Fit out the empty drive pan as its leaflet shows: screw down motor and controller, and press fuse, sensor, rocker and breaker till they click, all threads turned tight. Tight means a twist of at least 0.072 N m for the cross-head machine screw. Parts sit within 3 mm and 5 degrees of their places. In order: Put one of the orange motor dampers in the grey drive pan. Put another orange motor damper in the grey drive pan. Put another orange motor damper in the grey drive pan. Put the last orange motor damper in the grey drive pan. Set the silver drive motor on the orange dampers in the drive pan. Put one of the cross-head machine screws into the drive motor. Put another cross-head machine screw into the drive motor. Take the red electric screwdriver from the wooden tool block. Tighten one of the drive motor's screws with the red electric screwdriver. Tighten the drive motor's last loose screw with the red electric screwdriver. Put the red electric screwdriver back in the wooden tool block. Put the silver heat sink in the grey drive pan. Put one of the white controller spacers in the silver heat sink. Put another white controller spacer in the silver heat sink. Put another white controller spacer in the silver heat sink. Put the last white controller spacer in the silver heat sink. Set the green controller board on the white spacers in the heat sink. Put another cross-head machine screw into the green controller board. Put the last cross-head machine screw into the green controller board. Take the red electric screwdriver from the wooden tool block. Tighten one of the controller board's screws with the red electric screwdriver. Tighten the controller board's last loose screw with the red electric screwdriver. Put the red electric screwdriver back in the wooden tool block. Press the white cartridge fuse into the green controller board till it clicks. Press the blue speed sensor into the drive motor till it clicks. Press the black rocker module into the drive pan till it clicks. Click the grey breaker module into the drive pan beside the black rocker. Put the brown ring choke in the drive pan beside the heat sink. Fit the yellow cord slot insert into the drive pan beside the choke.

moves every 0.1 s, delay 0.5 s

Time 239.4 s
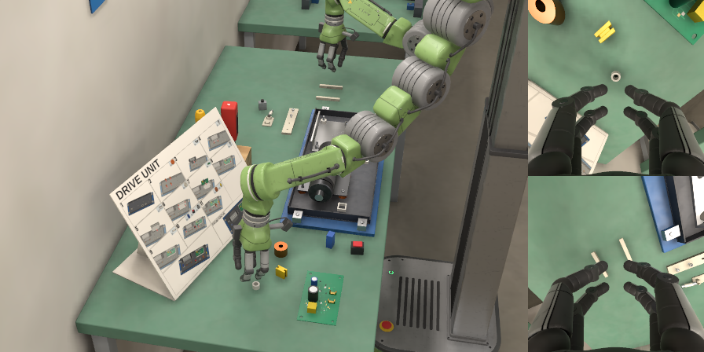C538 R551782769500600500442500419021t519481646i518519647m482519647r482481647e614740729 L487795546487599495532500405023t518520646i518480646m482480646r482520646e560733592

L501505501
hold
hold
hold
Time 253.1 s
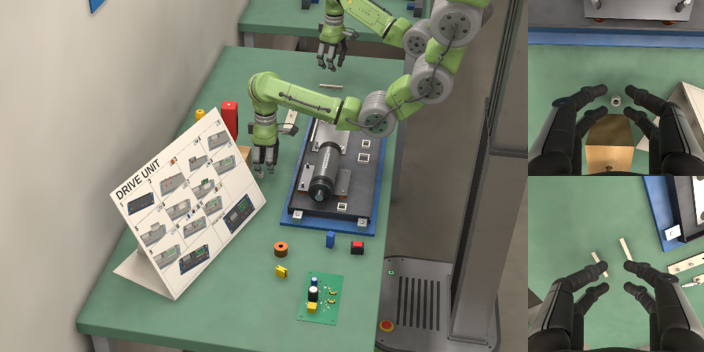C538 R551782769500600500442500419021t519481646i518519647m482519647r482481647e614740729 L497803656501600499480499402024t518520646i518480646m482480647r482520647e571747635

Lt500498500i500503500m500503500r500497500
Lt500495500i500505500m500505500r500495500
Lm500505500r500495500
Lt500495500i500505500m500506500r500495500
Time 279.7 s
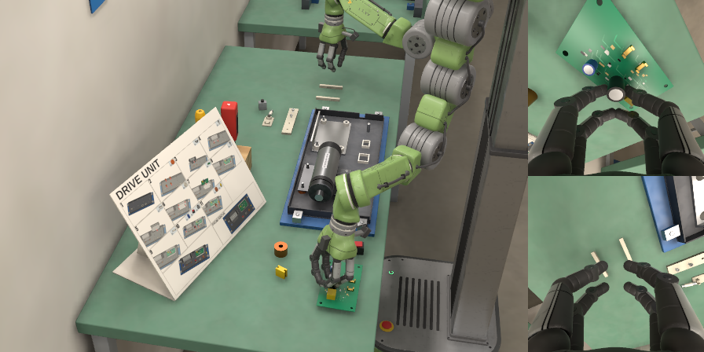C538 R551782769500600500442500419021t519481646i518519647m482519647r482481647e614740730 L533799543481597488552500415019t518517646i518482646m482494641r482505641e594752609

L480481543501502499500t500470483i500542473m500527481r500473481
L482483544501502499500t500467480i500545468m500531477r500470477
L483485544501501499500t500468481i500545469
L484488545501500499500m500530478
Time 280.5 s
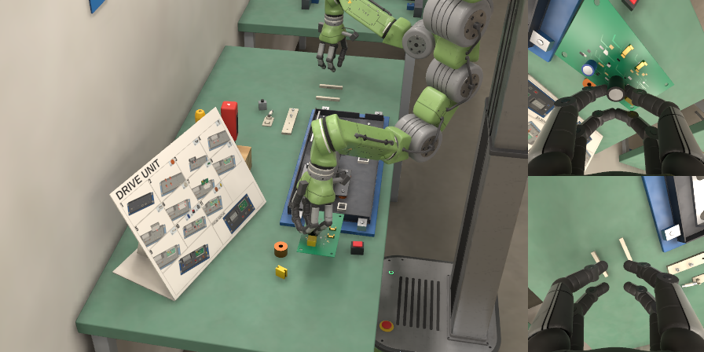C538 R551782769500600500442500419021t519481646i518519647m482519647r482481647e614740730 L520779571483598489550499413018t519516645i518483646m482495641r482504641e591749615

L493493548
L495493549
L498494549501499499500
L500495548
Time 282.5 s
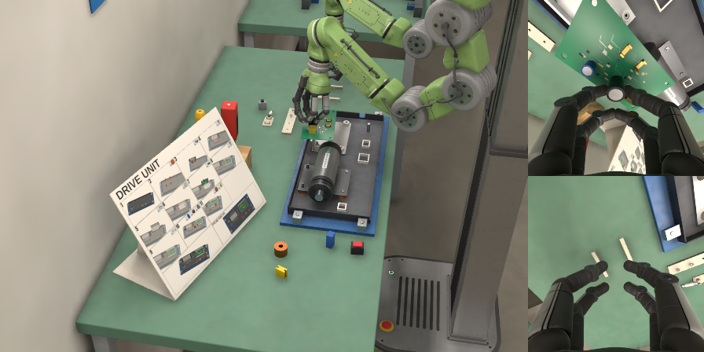C538 R551782769500600500442500419021t519481646i518519647m482519647r482481647e614740730 L530771673483598488555500417018t518516645i518483646m482495641r482504641e594742636

L523519517
L515514510501500500500
L508507505
hold
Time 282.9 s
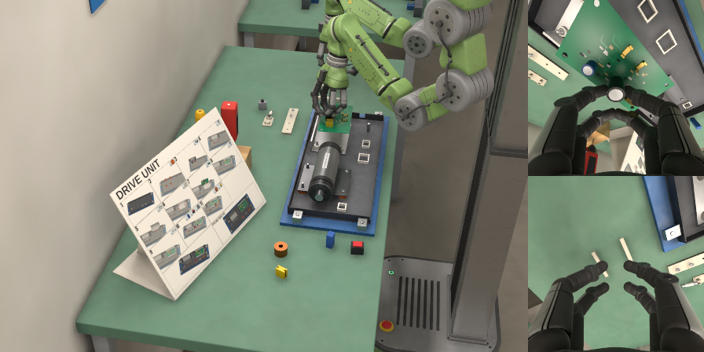C538 R551782769500600500442500419021t519481646i518519647m482519647r482481647e614740730 L545778689482598487555500417018t518516645i518483646m482495641r482504641e597746639

L502500499
hold
hold
L500499499
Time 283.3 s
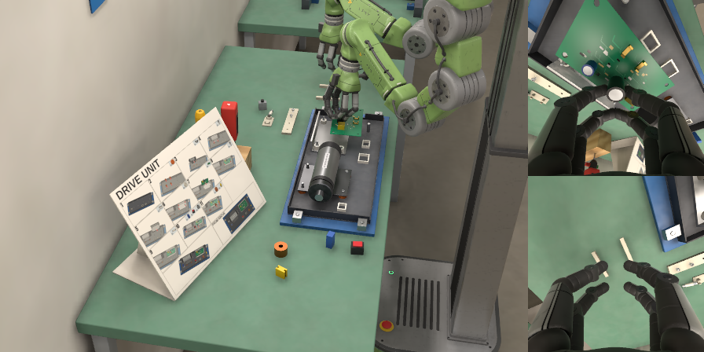C538 R551782769500600500442500419021t519481646i518519647m482519647r482481647e614740730 L550784694481597487555500417018t518516645i518483646m482495641r482504641e599750639

hold
hold
hold
hold
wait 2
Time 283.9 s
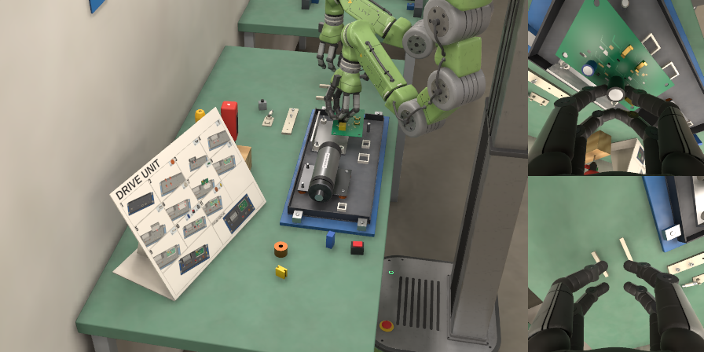C538 R551782769500600500442500419021t519481646i518519647m482519647r482481647e614740730 L550784694482598488555500417018t518516645i518483646m482495641r482504641e599750639

L501499498
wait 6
L493503500501501500500
L484506502501502500500
L477508503502503499500e491501506
L475510504503503499500e490500505
L482510502
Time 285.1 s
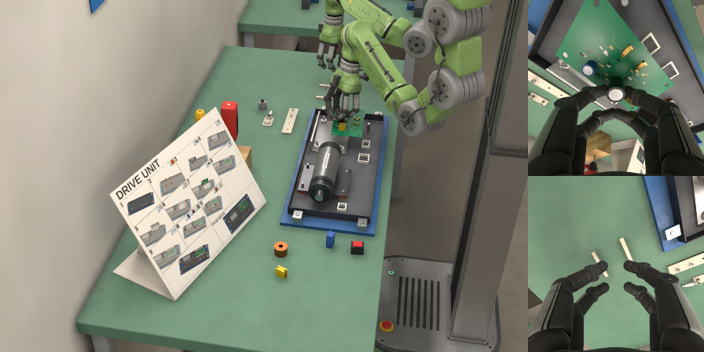C538 R551782769500600500442500419021t519481646i518519647m482519647r482481647e614740730 L550784693482598488555500417018t518516645i518483646m482495641r482504641e599750639

L492508501502501500500
L498504499
hold
hold
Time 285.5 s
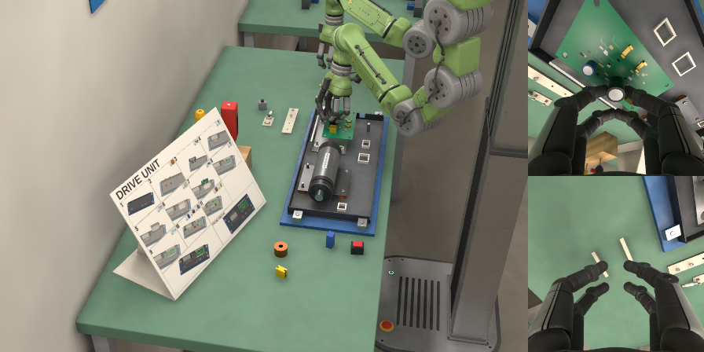C538 R551782769500600500442500419021t519481646i518519647m482519647r482481647e614740730 L541788695482598491552501415018t518516645i518483646m482495641r482504641e595751642

hold
L501500500
L501501500
L501503499
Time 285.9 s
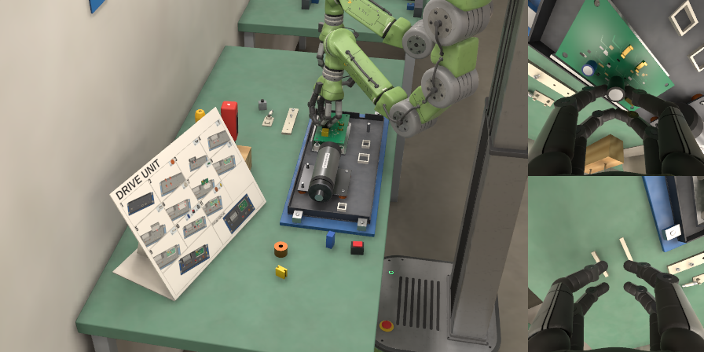C538 R551782769500600500442500419021t519481646i518519647m482519647r482481647e614740730 L538790695482598492551502414018t518516645i518483646m482495641r482504641e595751642

L501504498
L501504498
L501504499
L501504499
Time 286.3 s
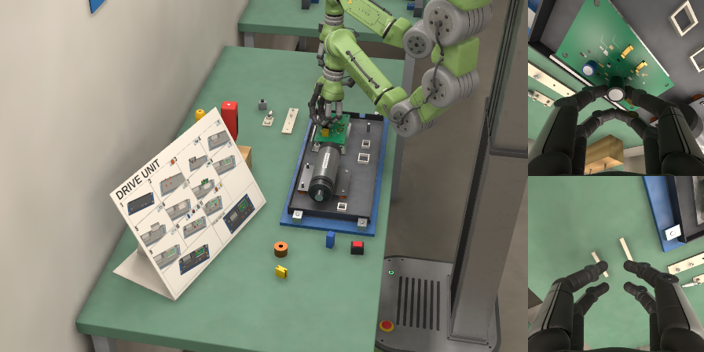C538 R551782769500600500442500419021t519481646i518519647m482519647r482481647e614740730 L538791696482598492551503414018t518516645i518483646m482495641r482504641e595752642

L501504499
L501504499
L501503499
L501503499
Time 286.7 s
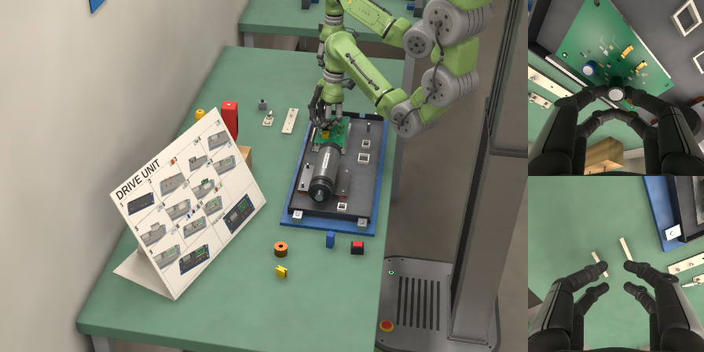C538 R551782769500600500442500419021t519481646i518519647m482519647r482481647e614740730 L539793695482598492551503414018t518516645i518483646m482495641r482504641e595752641

hold
hold
hold
L501500499t500483493i500527488m500517491r500484491
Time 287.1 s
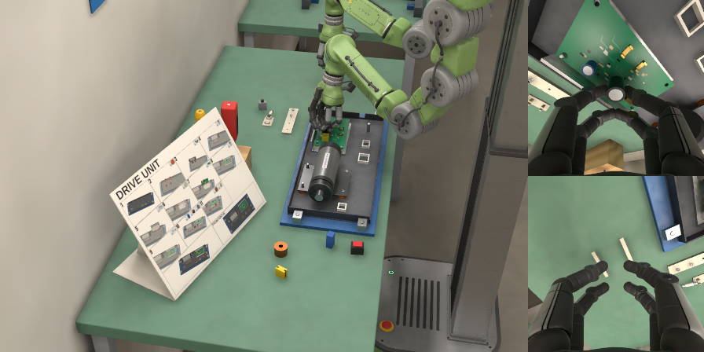C538 R551782769500600500442500419021t519481646i518519647m482519647r482481647e614740730 L539795695482598492551502414018t518516645i518483646m482495641r482504641e595753641

Lt500500501i500501500m500501500r500499500
Lt500501500i500499500m500499500r500501500
Lt500501500i500499500m500499500r500501500
Lt500501499i500499499m500499499r500501499
L500500499t500502499
Li500499500m500499500
hold
Lt500499500
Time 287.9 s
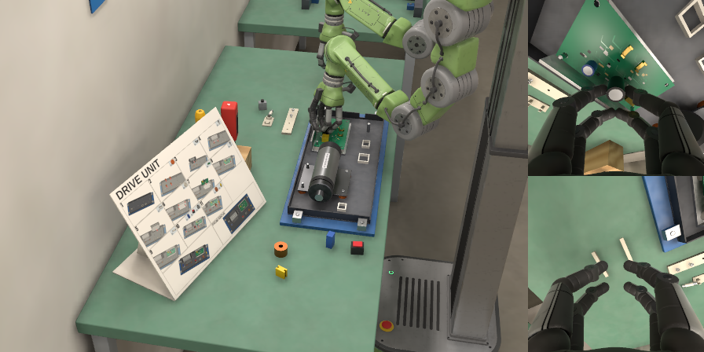C538 R551782769500600500442500419021t519481646i518519647m482519647r482481647e614740730 L539796695482598493551503414023t518519646i518480647m482492642r482506642e595753641

Lt500499501m500493502r500508503
Lt500501501m500490503r500511504
Lm500490503r500512504
Lm500493503r500508503
Rt500497502i500502501m500502501r500497501 Lt500501501m500493503
Rt500484505i500516504m500515504r500484504
Rt500467505i500535504m500535504r500465504 Lm500493503
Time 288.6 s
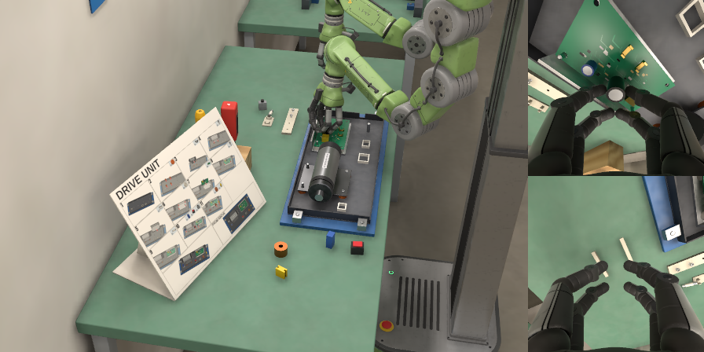C538 R551782769500600500442500419021t519481646i518519647m482519647r482481647e614740730 L539796695482598492551503414025t518520645i518479646m482488643r482511643e595753641

Rt500457500i500547499m500547499r500453499 Lm500493503
Rt500463496i500540496m500540495r500460495 Lm500492503
Rt500477495
Rr500490497 Lm500492503
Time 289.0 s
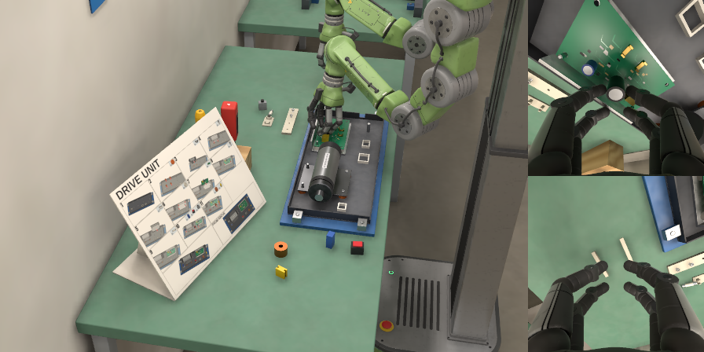C538 R551782769500600500442500419031t519476649i518523648m482523649r482477649e614740730 L539795695482598493551503414027t518522647i518479646m482483645r482520646e595753641

hold
Lm500491503
hold
R500499499t499510500i500495500m500494500r500506500 L501498499m500491502
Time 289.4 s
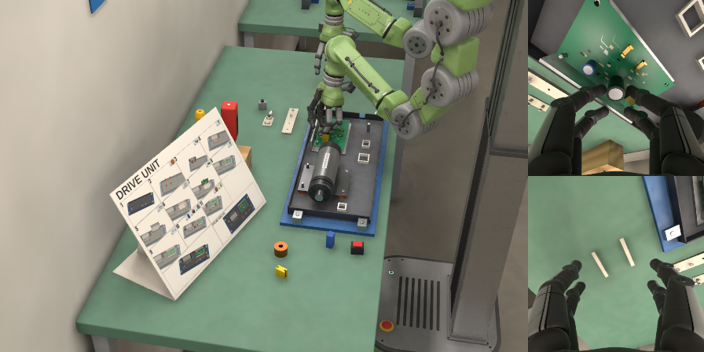C538 R551782769500600500442500419120t519432649i518569648m482568649r482432648e614740730 L539795695482598493551503414027t518522647i518479646m482482645r482520646e595753641

R500498498500499500500t499513500i500489500m500489500r500512500 L501492499
R499497497500498500500t500511500i500489500m500488500r500512500 L500482499m500502499
R498497495500497500500t500507499i500490499m500489499r500511499 L501473498i500499500m500505499r500501500
R497497494500496500500t500505500i500490500m500489500r500511500 L497470488500497499500
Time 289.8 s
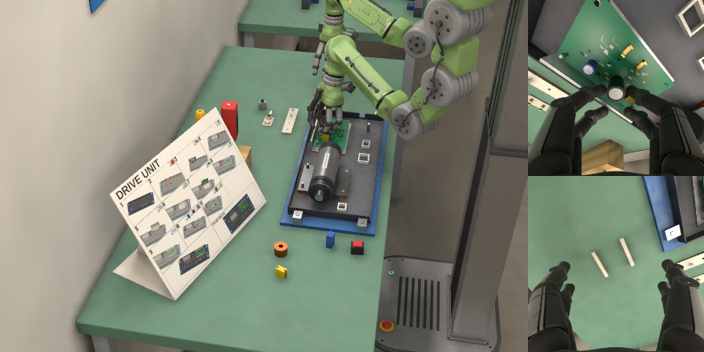C538 R551782769500600500442500419126t519426647i518574647m482574647r482426646e614740730 L539795695482598493551503414027t518522647i518479646m482481646r482520646e595753641

R496497492500496500500t500505500i500490500m500488500r500512500 L490473471501492497500r500501500
R495497491500495500500t500505500i500489500m500488500r500512500 L485480457502489496500
R493498490500493500500t500507499i500490499m500488496r500512496 L483487451502488496500
R492499488500492500500t500507500i500489495m500488491r500512491 L482492449502487495500
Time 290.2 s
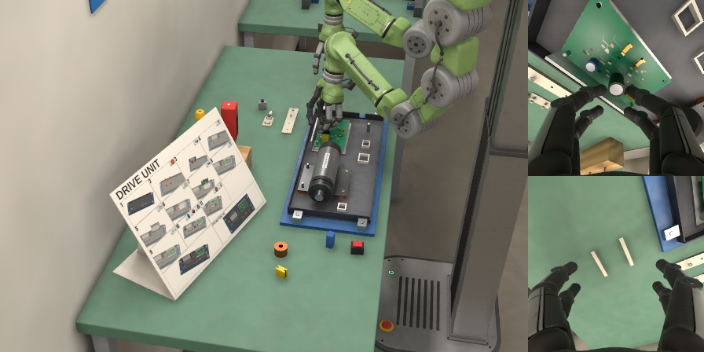C538 R550781768500600500444500417105t518440647i518561647m482560647r482440647e614740730 L538788695482598493551503414027t518522647i518479646m482476647r482521646e595751642

R491500488500491501500t500508500i500488490m500487485r500513485 L482495449502486495500
R491501488500491501500t500508497i500487485m500488488r500512488 L483498448502487496500
R491502488500491500500t500509494i500489489m500489493r500511493 L483500449502487497500
R491504487500490500500t500509490i500490494m500490498r500510498 L484502452502487497500
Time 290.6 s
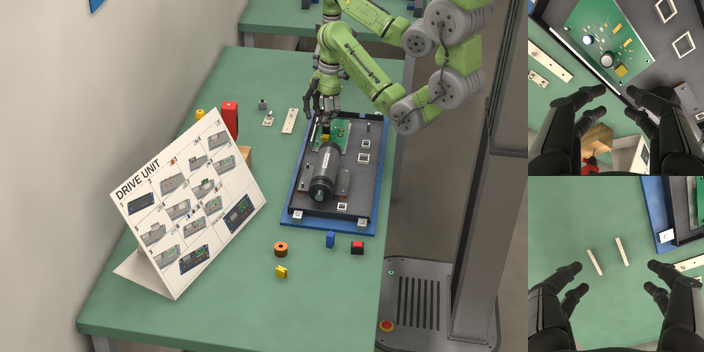C538 R547780765500600500451500413085t518447647i518548647m482545646r482455646e612739729 L533779679488599494563503422028t518522647i518478646m482478647r482521646e594748637

R490505487500490500500t500512487i500490498m500489499r500511499 L486506457502489497500
R490505487500491500500t500511490i500490499m500489499r500511499 L489507467502492498500
R490505487500491501500t500509495i500489500m500495500r500505500 L493507479501495499500
R491506487500490501500t500506498i500494499m500496500r500504500 L497505489500497500500
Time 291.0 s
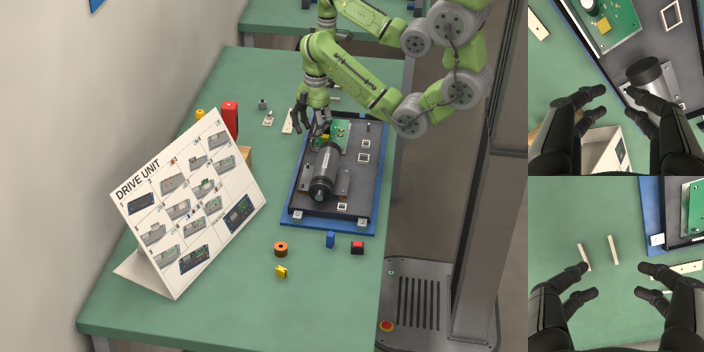C538 R544781761500600500462500408060t518457645i518533634m482531632r482469632e611739729 L526778660495600496575501434028t518522647i518478646m482478647r482521646e593745631

R491506488500490500500t500505499i500495499 Le505481499
R492506488500491500500t500506500i500498500
R491506488500491501500t500507500 Le505479499
R491506488500491501500t500506500
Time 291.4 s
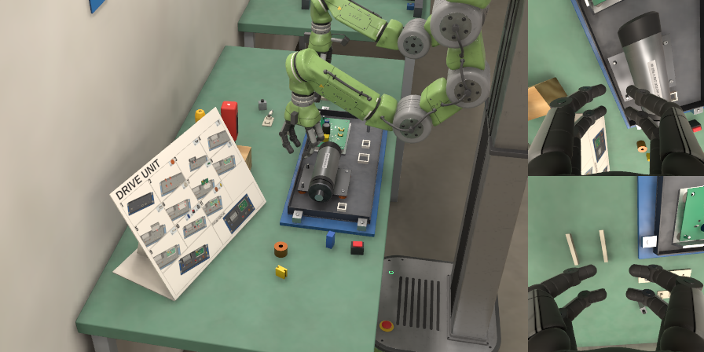C538 R539783755500600500476500403035t518471631i518522631m482518630r482482630e609740728 L520780644500600500584500446028t518522647i518478646m482478647r482521646e591746628

R491507488500491500500t500503500
R491507488500491500500t500501499i500496498m500496498r500504498
R491507488500491500500t500502500i500499500m500499500r500501500
R491507489500491501500t500502500i500498499m500498500r500502500
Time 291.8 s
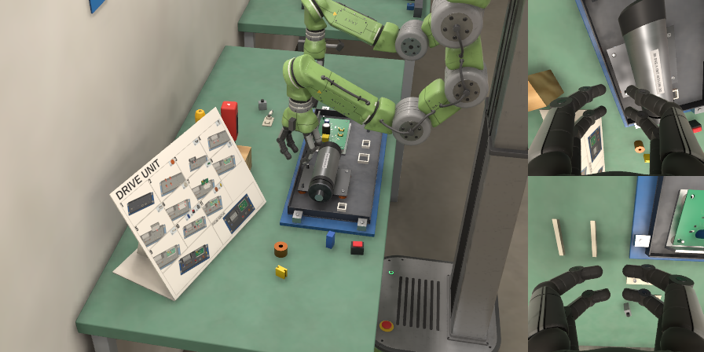C538 R534786749500600501492501400020t518480631i518516631m482516630r482484630e606741728 L520781642499600500585500448028t518522647i518478646m482478647r482521646e591747628

R492508489500491501500i500502501m500502501r500498501
R492508489499492501500
R493508489500493500500
R493508491500493500500
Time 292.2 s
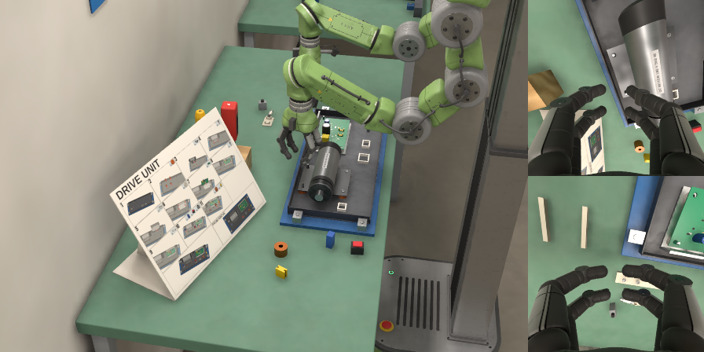C538 R530789744500600501504501400015t518483630i518514630m482514630r482486630e603741727 L520781642499600500585500448028t518522647i518478646m482478647r482521646e591747628

R494508492500493500500
R495506493500495501500
R497506493500496501500
R497506495500496501500
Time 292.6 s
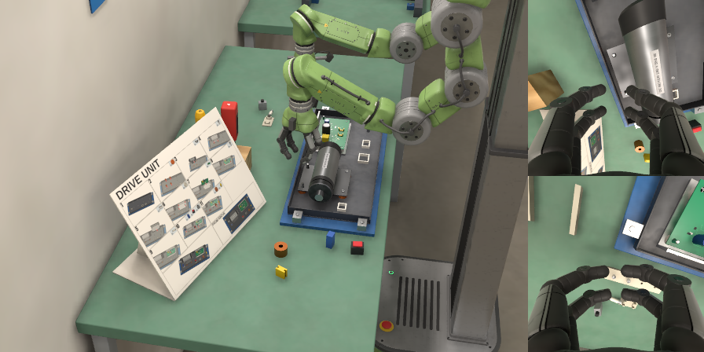C538 R526793740500600500517500401015t518484630i518515631m482515630r482485630e601742726 L520781642499600500585500448028t518522647i518478646m482478647r482521646e591747628

R497505496500496500500
R498504497500497500500
R499503497
R499502498500499501500
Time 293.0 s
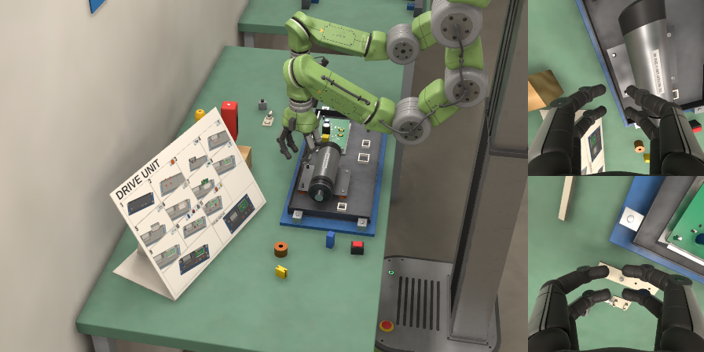C538 R523797736500600501525501403015t518484630i518515631m482515630r482485630e599743725 L520781642499600500585500448028t518522647i518478646m482478647r482521646e591747628

R500501499
R501501499500499500500
hold
hold
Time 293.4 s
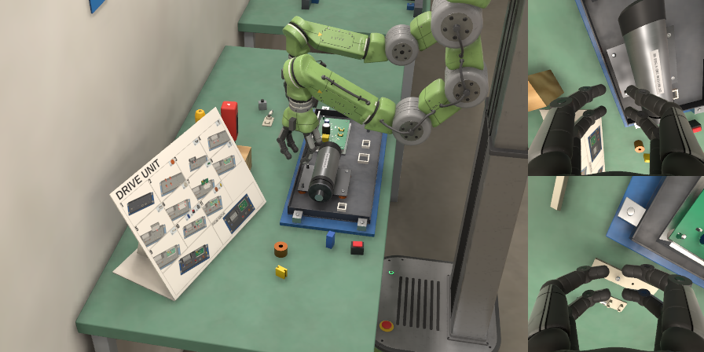C538 R522799734500600501530501405015t518484630i518515631m482515630r482485630e598743725 L520781642499600500585500448028t518522647i518478646m482478647r482521646e591747628

hold
hold
R501499500
hold
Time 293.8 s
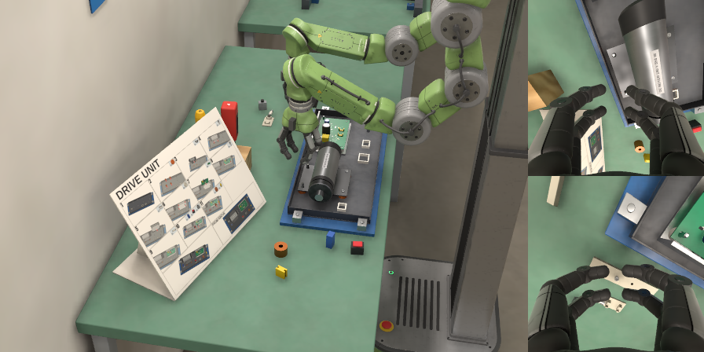C538 R521800734500600501532501405015t518484630i518515631m482515630r482485630e598743725 L520781642499600500585500448028t518522647i518478646m482478647r482521646e591747628

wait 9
R501505500499500500500
R501511500
R501515500
R501515500
R501512500
R501508500
hold
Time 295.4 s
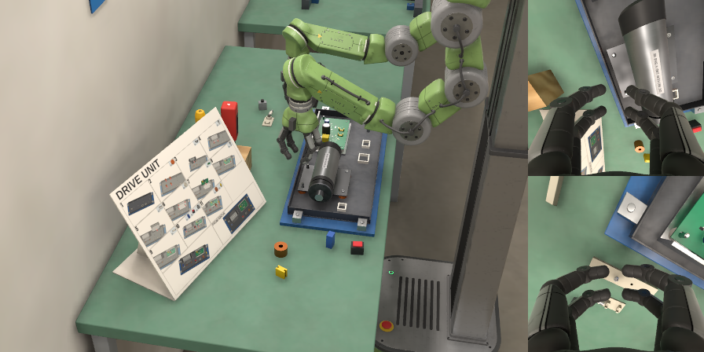C538 R521802734500600500532500405015t518484630i518515631m482515630r482485630e598744725 L520781642499600500585500448028t518522647i518478646m482478647r482521646e591747628

R501501500
hold
hold
Rt500503500i500497500m500497500r500503500
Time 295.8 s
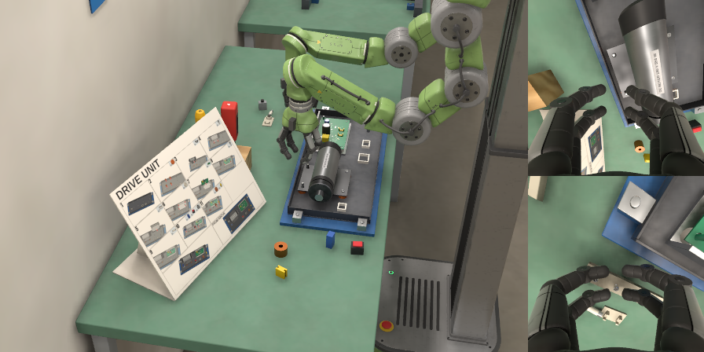C538 R521808734500600500532500405015t518484630i518515631m482515630r482485630e598745725 L520781642499600500585500448028t518522647i518478646m482478647r482521646e591747628

R501499500t500505500i500495500m500495500r500505500
Ri500495499
Rt500504500i500495499m500495500r500505500
Rt500503500i500495500m500495500r500505500
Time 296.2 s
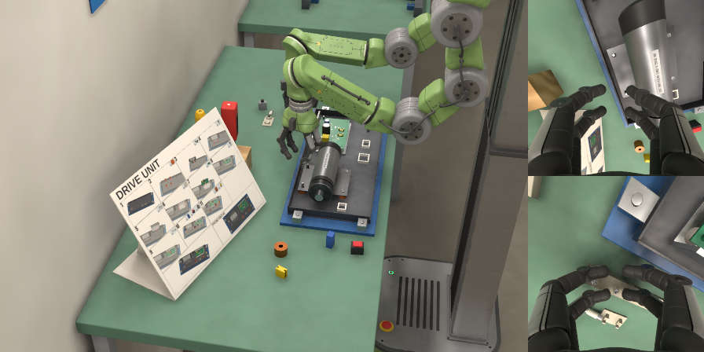C538 R521808734500600500532500405014t518485630i518515631m482515630r482485630e598745725 L520781642499600500585500448028t518522647i518478646m482478647r482521646e591747628

Rt500503500i500495500m500495500r500505500
Rt500503500i500495500m500500499r500500499
Rt500504500m500500499r500500499
Rt500499500i500499500m500498499r500502499
Rt500500499i500497498m500495498r500505498 L501499501
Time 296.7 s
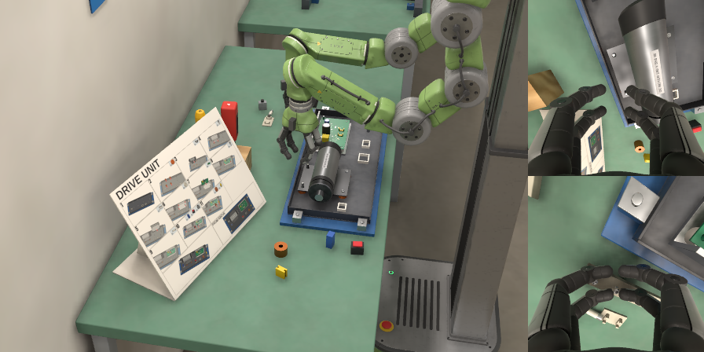C538 R521808734500600500532500405004t518490630i518510630m482510631r482490631e598745725 L520781642499600500585500448028t518522647i518478646m482478647r482521646e591747628

hold
Rt500502498i500496497m500494497r500506497
Ri500497498
R501499500t500501499i500498499m500495498r500505498
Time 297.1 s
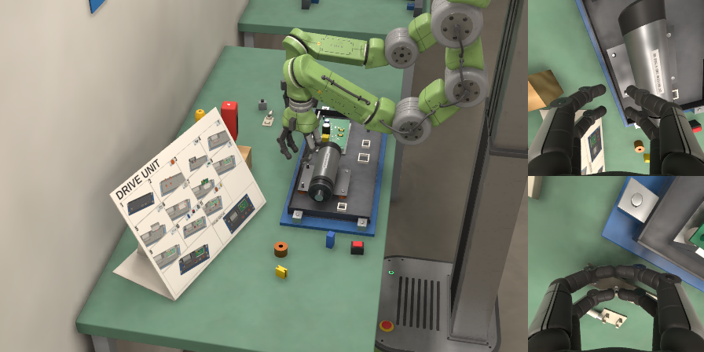C538 R521808734500600500532500405000t518493631i518506631m482510631r482490631e598745725 L520781642499600500585500448028t518522647i518478646m482478647r482521646e591747628

R501493500
R501486500
R501477500
R502470497
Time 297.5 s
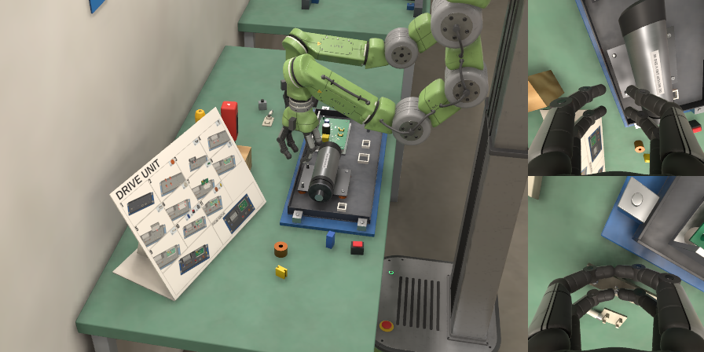C538 R521808734500600500532500405000t518492630i518505630m482510631r482490631e598745725 L520781643499600500585500448028t518522647i518478646m482478647r482521646e591747628

R511469485500499499500
R520472472500498498500
R525479463500498497500
R527485458500498497500
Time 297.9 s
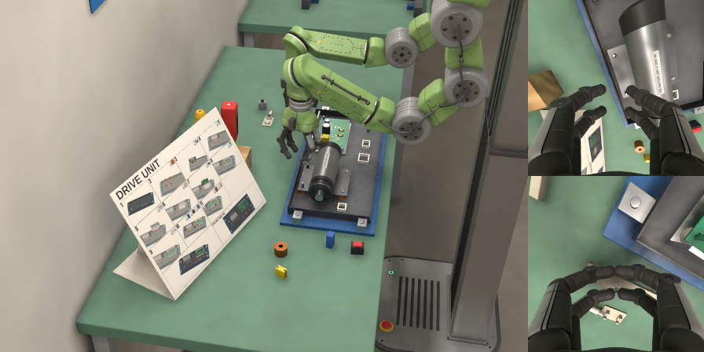C538 R521804734500600500532500405000t518492630i518505630m482509631r482490631e598744725 L520781643499600500585500448028t518522647i518478646m482478647r482521646e591747628

R528489455500498498500
R528492455
R528495455 L501500500
R529498455
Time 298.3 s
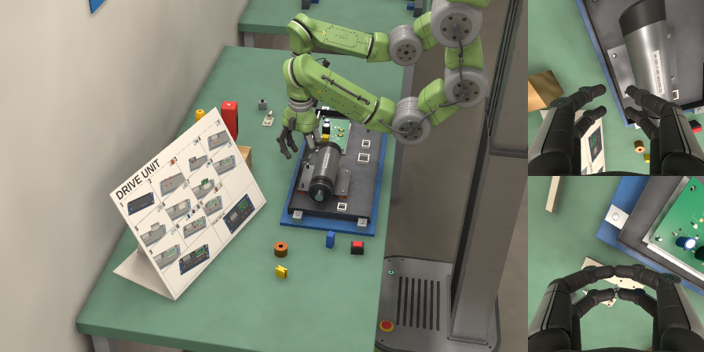C538 R527792726501600500533500406000t518492630i518505630m482509631r482490631e604742722 L520781643500600500585500448028t518522647i518478646m482478647r482521646e591747628

R529503456499502500500
R529509458499503501500
R527515465499502501500
R523518472499502501500
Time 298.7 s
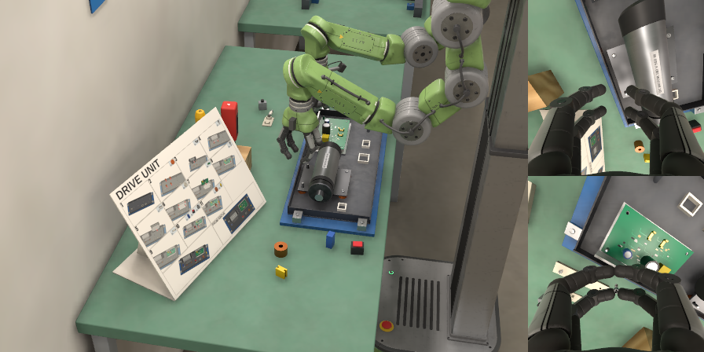C538 R540787705502600501535500406000t518492630i518505630m482509631r482491631e613742719 L520781642500600500585500448028t518522647i518478646m482478647r482521646e591747628

R516516482499501501500
R509511490
R505505496
hold
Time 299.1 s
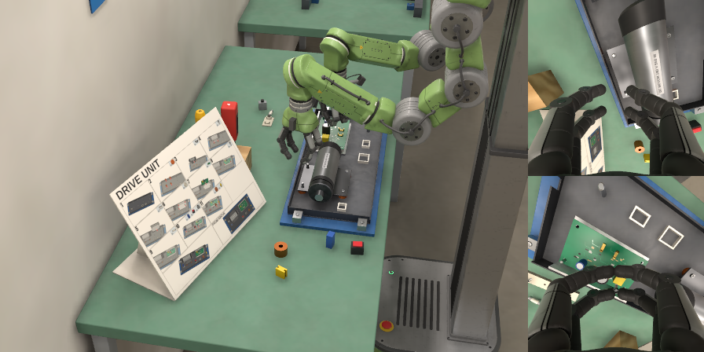C538 R552791687501600501532501405000t518492630i518505630m482509631r482491631e620746718 L520781642499600500585500448028t518522647i518478646m482478647r482521646e591747628

R501500500
R501500500 L501499500
hold
hold
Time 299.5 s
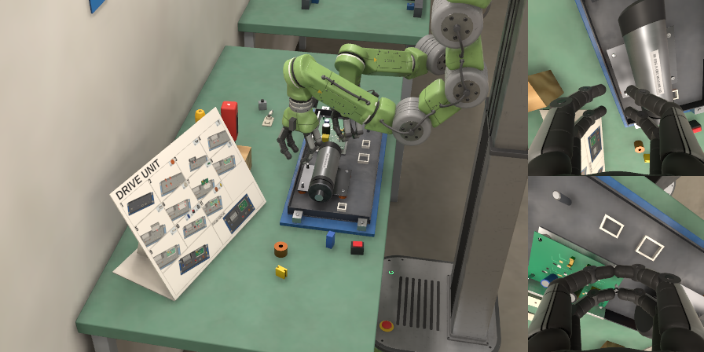C538 R556795682500600500531500405000t518492630i518505630m482509631r482491631e622748719 L520781642499600500585500448028t518522647i518478646m482478647r482521646e591747628

hold
hold
hold
hold
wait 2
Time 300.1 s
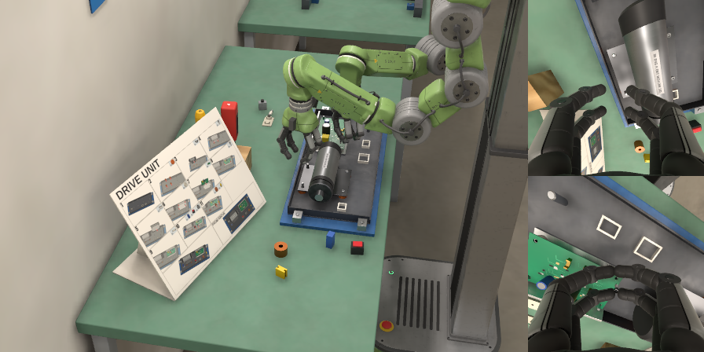C538 R556796682500600500531500405000t518492630i518505630m482509631r482491631e622748719 L520781642499600500585500448028t518522647i518478646m482478647r482521646e591747628

hold
hold
hold
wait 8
R501500500
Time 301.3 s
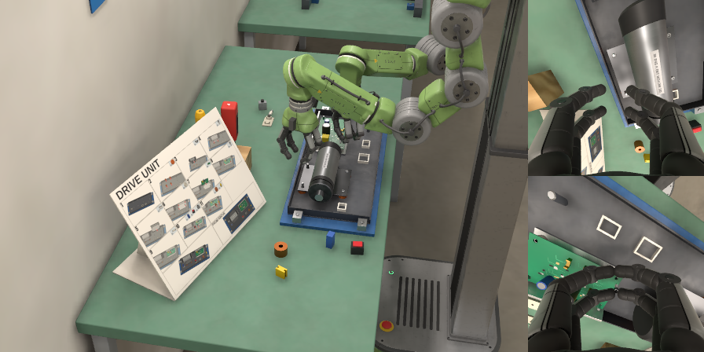C538 R556796682500600500531500405000t518492630i518505630m482509631r482491631e622748719 L520781642499600500585500448028t518522647i518478646m482478647r482521646e591747628

R501502500500500499500
R501503500501500498500
R501503500501500498500
R501502500
R501502500500500498500
R501503500
R501504500
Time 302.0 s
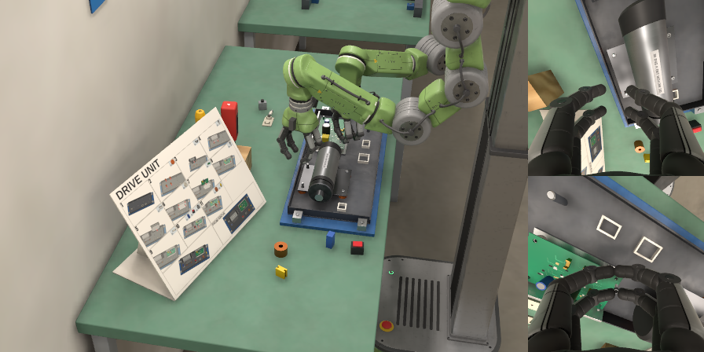C538 R557796682501600500531500405000t518492630i518505630m482509631r482491631e622748719 L520781642499600500585500448028t518522647i518478646m482478647r482521646e591747628

R502505501501500500500
R501505501
R501506500500500500500
R502499500
